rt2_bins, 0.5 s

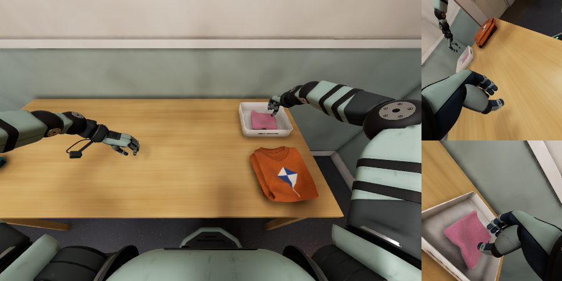R 687 -308 142, 7 1 -100, 100 4 7, 33, tips 13 16 104, 18 62 105, 3 63 105, -10 62 102. L 441 330 132, 0 1 -100, -18 98 1, 20, tips 12 -23 104, 18 -56 105, 4 -55 105, -11 -56 102. Base. Head 0 52. Camera 130 1 617, 61 0 -79, 0 -100 0

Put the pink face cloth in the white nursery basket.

0 111 135 153 128 126 135 149 128 128 128 128 128 128 128 128 128 128 128 128 128 128 128 128 128 128 195 128 128 128 128 128 128 128 128 128 128 128 128 128 128 128 128 128
